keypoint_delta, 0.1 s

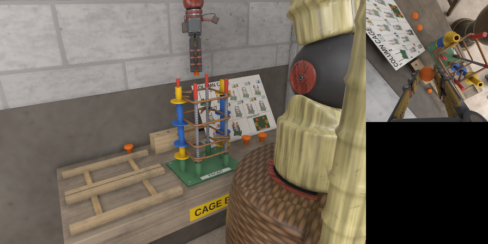R 44 141 1017, 0 100 1, -4 1 -100, 39. Base. Camera 518, -2 35 94, 100 5 0

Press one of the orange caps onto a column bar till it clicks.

R515445475501500488501499508 B500500500
